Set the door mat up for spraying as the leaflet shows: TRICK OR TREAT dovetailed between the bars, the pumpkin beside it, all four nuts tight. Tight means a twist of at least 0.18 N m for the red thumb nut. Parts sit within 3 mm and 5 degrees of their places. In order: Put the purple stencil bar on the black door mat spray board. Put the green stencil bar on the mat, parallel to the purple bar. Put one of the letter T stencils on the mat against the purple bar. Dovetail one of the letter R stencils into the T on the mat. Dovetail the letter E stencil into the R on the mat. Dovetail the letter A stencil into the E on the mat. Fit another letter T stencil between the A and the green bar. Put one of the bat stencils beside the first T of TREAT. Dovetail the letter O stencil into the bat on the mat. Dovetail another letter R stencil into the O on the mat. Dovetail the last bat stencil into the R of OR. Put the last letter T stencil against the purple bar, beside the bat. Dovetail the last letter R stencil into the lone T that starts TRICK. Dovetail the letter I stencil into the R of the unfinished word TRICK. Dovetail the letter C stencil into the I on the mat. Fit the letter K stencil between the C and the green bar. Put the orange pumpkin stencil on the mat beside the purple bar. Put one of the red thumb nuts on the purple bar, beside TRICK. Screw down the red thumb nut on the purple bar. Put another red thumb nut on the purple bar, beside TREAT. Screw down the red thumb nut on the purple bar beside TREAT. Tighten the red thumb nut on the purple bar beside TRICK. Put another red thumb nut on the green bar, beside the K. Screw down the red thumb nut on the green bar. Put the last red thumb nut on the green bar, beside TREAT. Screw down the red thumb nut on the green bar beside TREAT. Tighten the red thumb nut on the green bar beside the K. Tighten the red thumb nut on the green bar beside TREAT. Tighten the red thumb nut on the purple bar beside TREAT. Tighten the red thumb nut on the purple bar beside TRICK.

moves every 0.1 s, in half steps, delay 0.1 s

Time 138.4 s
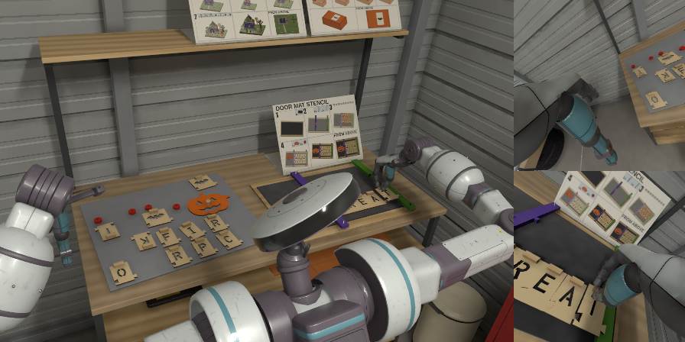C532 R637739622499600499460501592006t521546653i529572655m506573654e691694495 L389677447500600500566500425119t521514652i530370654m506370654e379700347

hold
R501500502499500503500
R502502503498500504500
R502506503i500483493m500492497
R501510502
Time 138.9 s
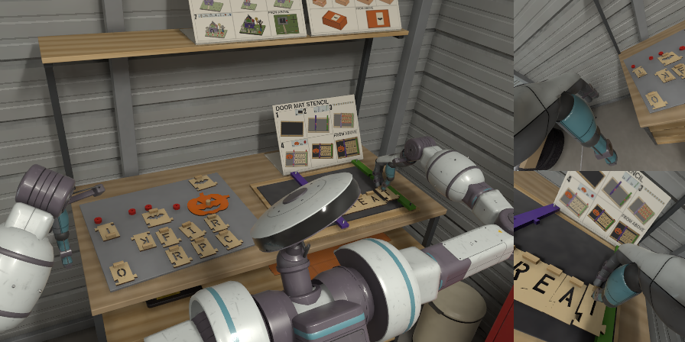C532 R637739623498600498460501592006t521546653i529572655m506573654e691694496 L389677447500600500566500425119t521514652i530370654m506370654e379700347

R500512500
R500512500
R500498500
hold
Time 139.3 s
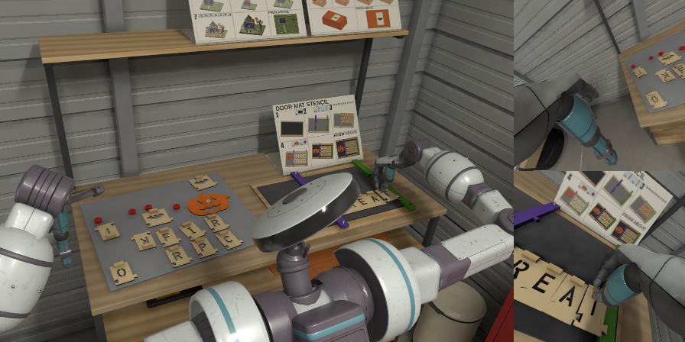C532 R637741623498600498460501592006t521546653i530572655m505573654e691694496 L389677447500600500566500425119t521514652i530370654m506370654e379700347

hold
hold
hold
hold
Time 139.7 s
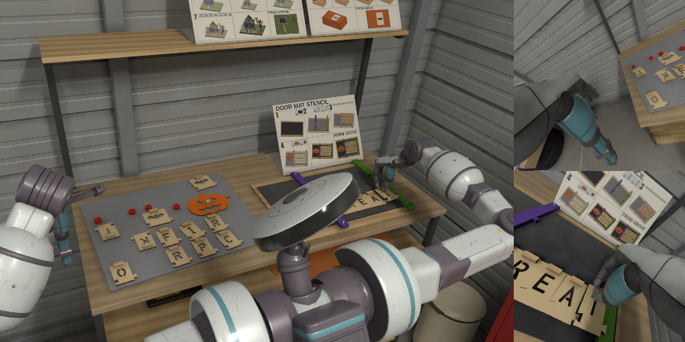C532 R637740623498600498460501592006t521546653i530572654m505573654e691694496 L389677447500600500566500425119t521514652i530370654m506370654e379700347

R501496502
R503494501
R500494500
hold
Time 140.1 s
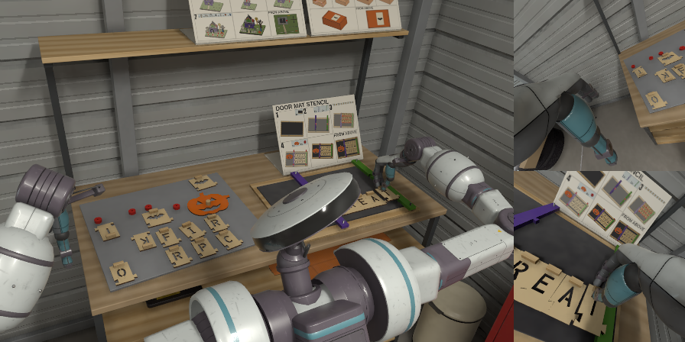C532 R638740623498600498460501592006t521546653i530572654m505573654e691694496 L389677447500600500566500425119t521514652i530370654m506370654e379700347

hold
Rt502526489m501492497
hold
R501500497
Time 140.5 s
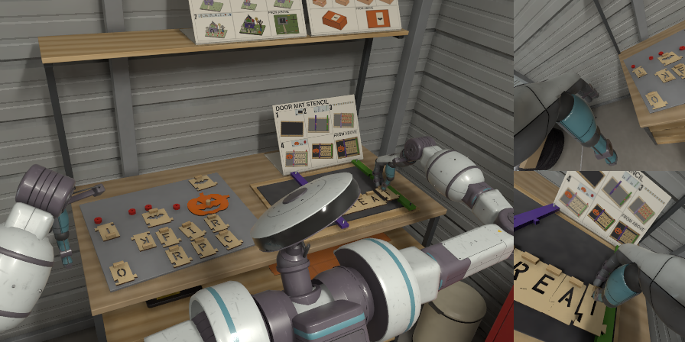C532 R637739623498600498460501592006t521546653i530572654m505574655e691694496 L389677447500600500566500425119t521514652i530370654m506370654e379700347

R501500495499502498500
R500504496
R499510498
R500512500
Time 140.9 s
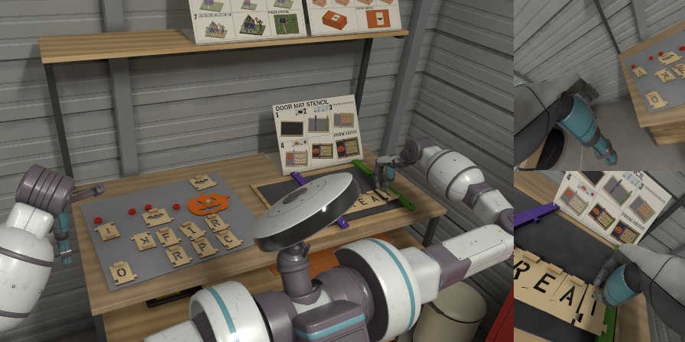C532 R637740622499600498460502592006t521546653i530572654m506574655e691694496 L389677447500600500566500425119t521514652i530370654m506370654e379700347

R500512500
R500512500
R501510502
R501506502
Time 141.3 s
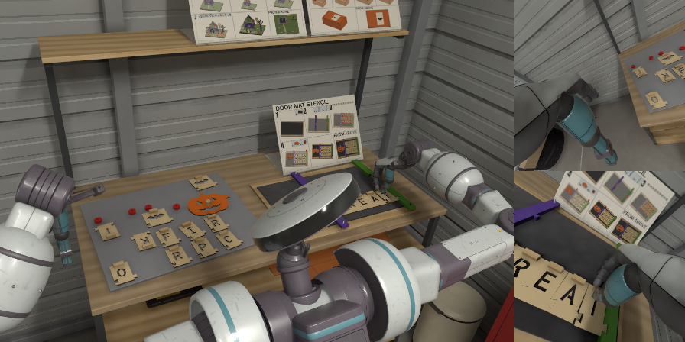C532 R637742622499600497461502592006t521547653i530572654m506574655e691694495 L389677447500600500566500425119t521514652i530370654m506370654e379700347

R500500500
R500498500
hold
hold
hold
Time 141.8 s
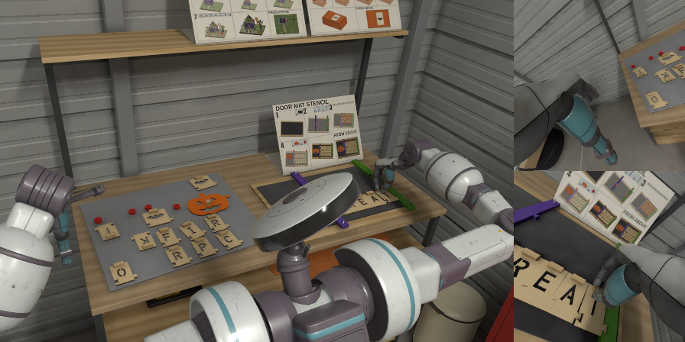C532 R637742622499600497461502592006t521547653i530573654m506574655e691694496 L389677447500600500566500425119t521514652i530370654m506370654e379700347

hold
R499494503
R499490503
R500492500
hold
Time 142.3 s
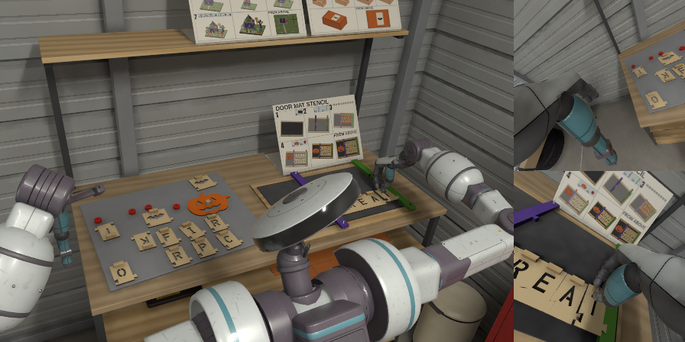C532 R637741623498600498461502592006t521547653i530572654m506574655e691694496 L389677447500600500566500425119t521514652i530370654m506370654e379700347

Rt503525490m501490496
hold
R500500500502500499500
R498500501506502499500
R497500499508504498500
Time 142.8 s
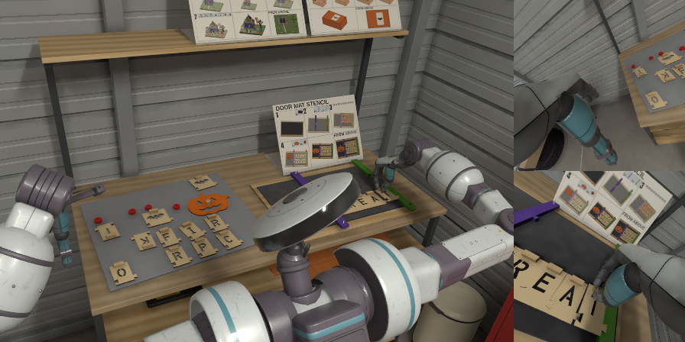C532 R637741623499600499461501592006t521547653i530572654m506574655e691694496 L389677447500600500566500425119t521514652i530370654m506370654e379700347

hold
hold
hold
hold
R501500502
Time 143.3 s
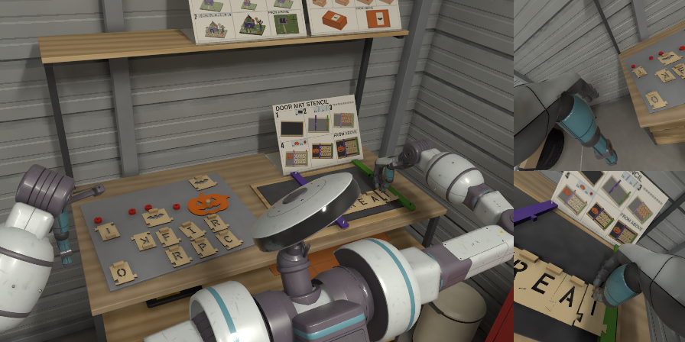C532 R637741623500600501462499593006t521547653i530572654m506574655e692694494 L389677447500600500566500425119t521514652i530370654m506370654e379700347

R499502503502500499500
R498506501
R500500500500500500500
hold
hold
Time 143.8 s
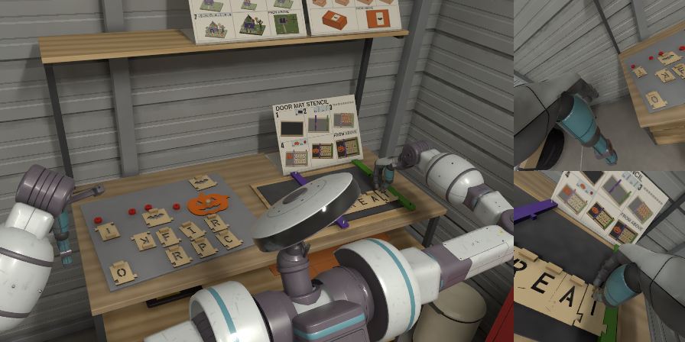C532 R637741623500600502462498593006t521546653i530572654m506573655e692694494 L389677447500600500566500425119t521514652i530370654m506370654e379700347

hold
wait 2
R500496500
R500492500
R500490500
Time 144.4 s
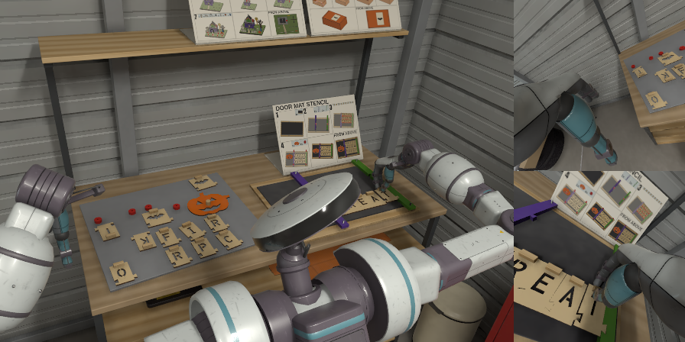C532 R637741623500600502462498593006t521546653i530572654m506573655e692694494 L389677447500600500566500425119t521514652i530370654m506370654e379700347

R500492500
hold
hold
R500500500
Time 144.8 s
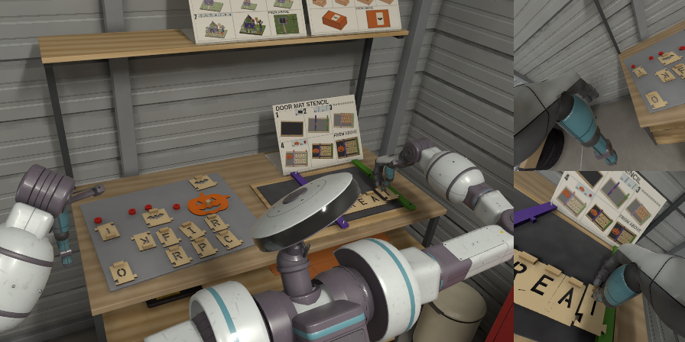C532 R637739623500600502462498593006t521546653i530572654m506573655e692694494 L389677447500600500566500425119t521514652i530370654m506370654e379700347

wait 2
R501500497
R501502495498498501500
R502506496
R502510499t504525491
R500510500
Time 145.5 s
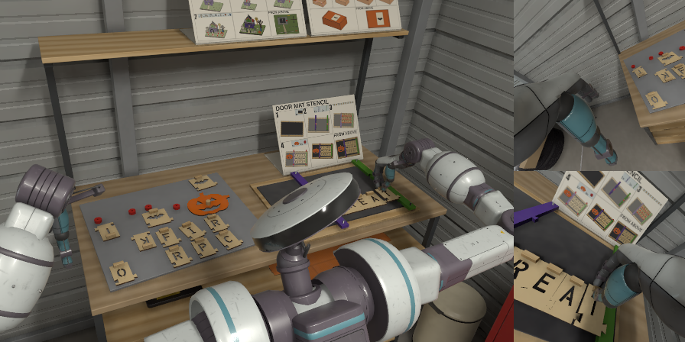C532 R637740622500600501461499592006t521546653i530572654m506573655e692694494 L389677447500600500566500425119t521514652i530370654m506370654e379700347

R500510500
R500500500
hold
hold
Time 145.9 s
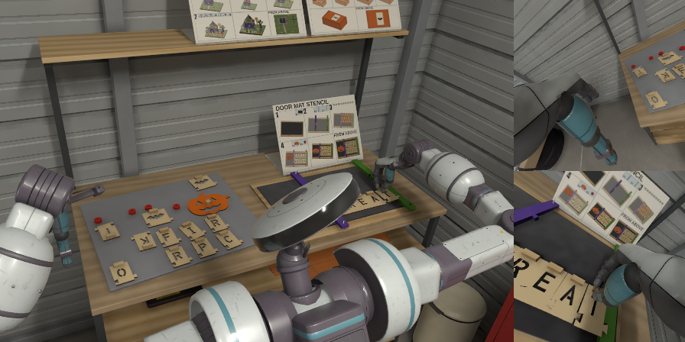C532 R637741622500600501461499592006t521546653i530572654m506573655e692694494 L389677447500600500566500425119t521514652i530370654m506370654e379700347

hold
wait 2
R500494500
R500488500
R500490500
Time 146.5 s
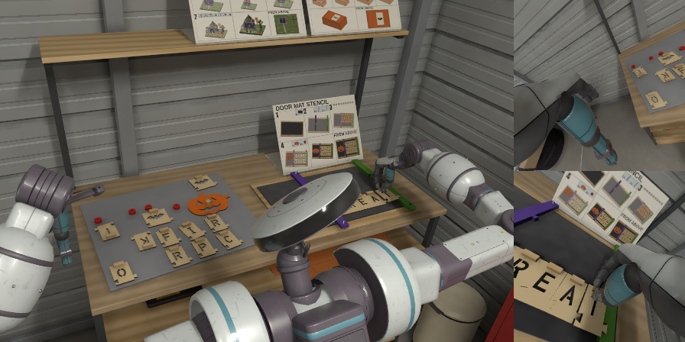C532 R637740622500600501461499592006t521546653i530572654m506573655e692693494 L389677447500600500566500425119t521514652i530370654m506370654e379700347

hold
hold
hold
R499500503499500503500
R499500505501498506500
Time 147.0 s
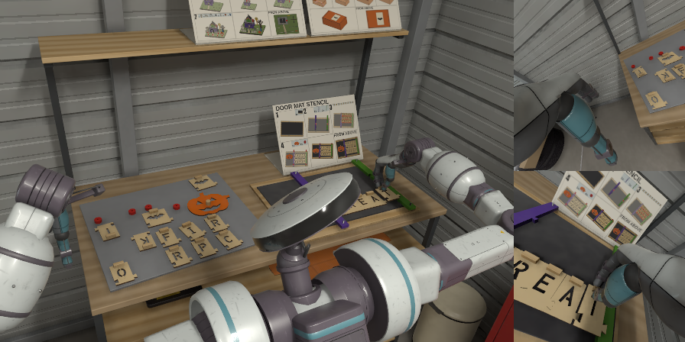C532 R637739622499600501461499592006t521546653i530572654m506573655e692693494 L389677447500600500566500425119t521514652i530370654m506370654e379700347

R500506504500498504500
R501510502
R498512501
R498512501
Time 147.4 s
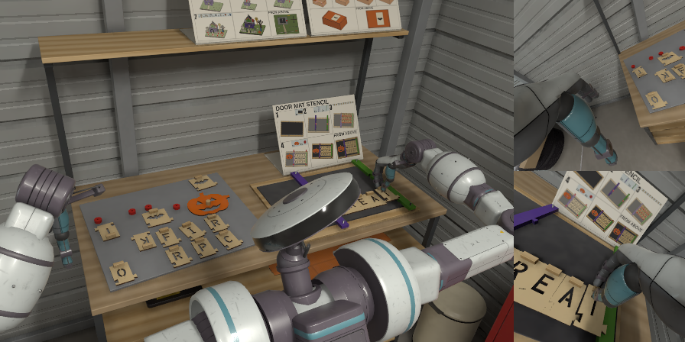C532 R637740623497600501461498592006t521546653i530572654m506573655e692694494 L389677447500600500566500425119t521514652i530370654m506370654e379700347

R500512500
R499500503
hold
hold
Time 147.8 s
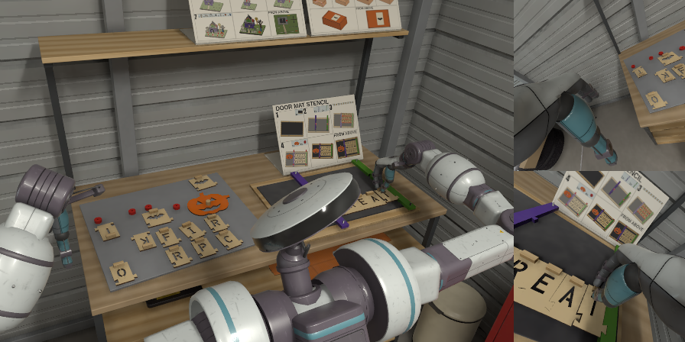C532 R637741623497600501461498592006t522546654i530572654m506573655e692694494 L389677447500600500566500425119t521514652i530370654m506370654e379700347

hold
hold
hold
R501502502504500502500
R503502501505498504500
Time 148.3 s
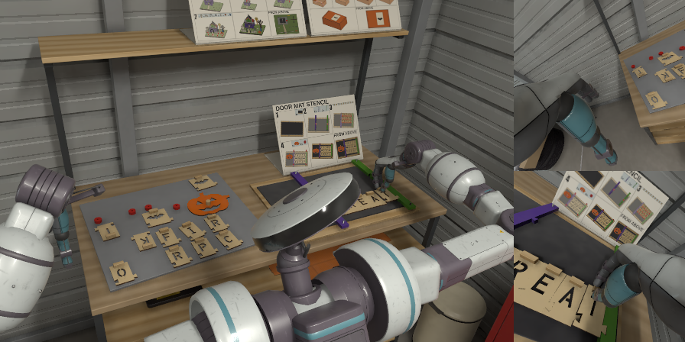C532 R637741623497600501461498592006t522546654i530572654m506572655e692694494 L389677447500600500566500425119t521514652i530370654m506370654e379700347

hold
hold
hold
R500500500501498502500
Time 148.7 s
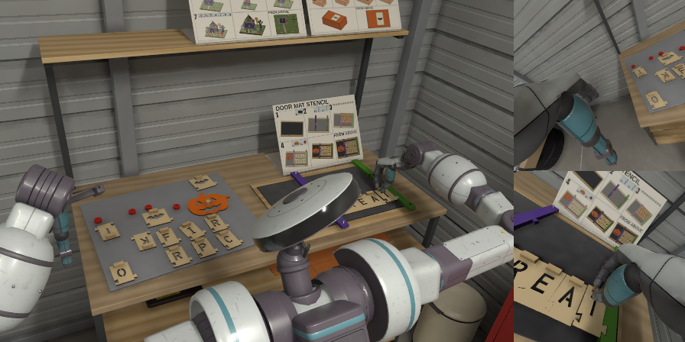C532 R637741623495600503460496592006t522546654i530572654m506572655e692693493 L389677447500600500566500425119t521514652i530370654m506370654e379700347

R501500497
hold
R502500499503500501500
hold
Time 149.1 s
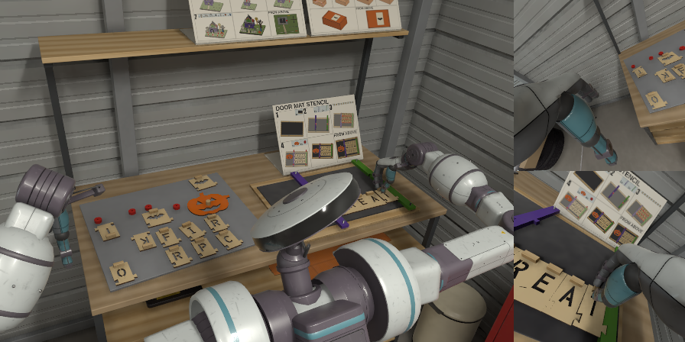C532 R637741623494600503459495591006t522546654i530572654m506572655e692693493 L389677447500600500566500425119t521514652i530370654m506370654e379700347

hold
hold
hold
R498500501498500501500t502526489i500485494m500491495
R499504503496500500500
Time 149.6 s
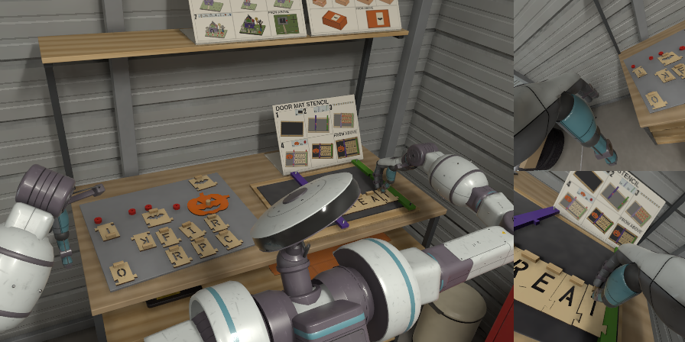C532 R637741623494600504459494591006t522546654i530572654m506572655e693693492 L389677447500600500566500425119t521514652i530370654m506370654e379700347

R499506503496500500500
R501506502497500499500
R500506500
R500506500
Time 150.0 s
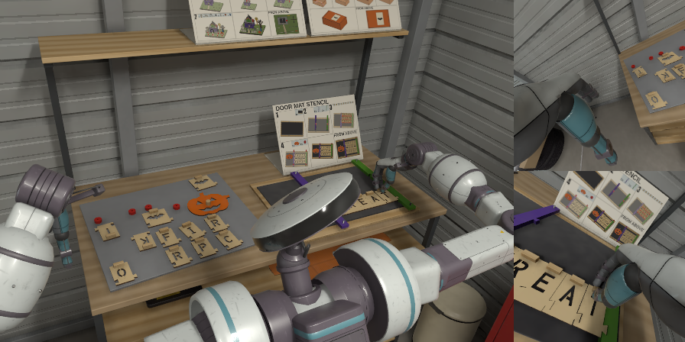C532 R637742623494600501459496591006t522546653i531572654m506572654e692693493 L389677447500600500566500425119t521514652i530370654m506370654e379700347

R500506500
hold
hold
Rt501513496i499492497m500495498
Rt500499500i500499500m500499500
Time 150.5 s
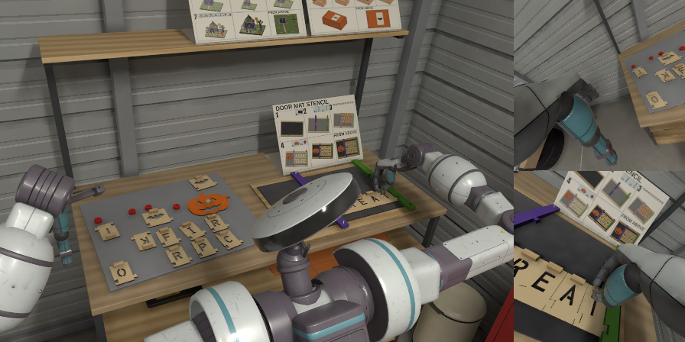C532 R637743623494600501459496591006t522546653i531572654m506573654e692693493 L389677447500600500566500425119t521514652i530370654m506370654e379700347

Ri500501500m500501500
R500502500
Rt500500499i500501500m500501500
Rt500499500i500501500m500501500
Rt500495500i500505500m500505500
Rt500492500i500506499m500506499
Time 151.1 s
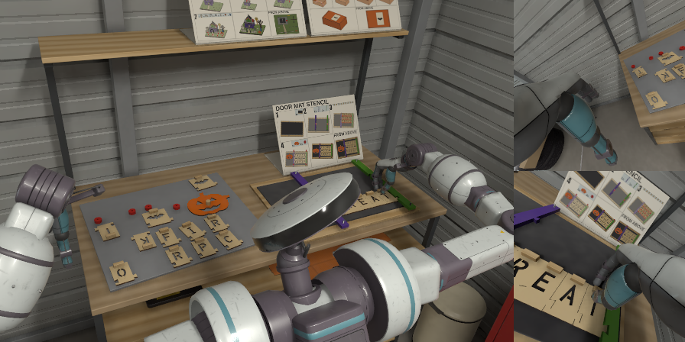C532 R637743623494600501459496591012t522543653i531575655m506576655e692693493 L389677447500600500566500425119t521514652i530370654m506370654e379700347

Rt500491500i499504500m500504500
Ri499501500m501500500
R500500500t500495501i499499501m500499501
Rm500499500
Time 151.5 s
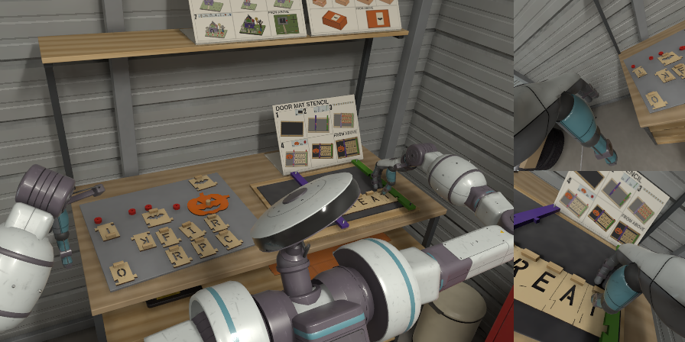C532 R637743623494600501459496591023t522535653i530579655m506579655e692693493 L389677447500600500566500425119t521514652i530370654m506370654e379700347

R500498500i500499500
R500496500t500499501
R500488500t500499500i500501500m500501500
R498474501t500502500
R483464499
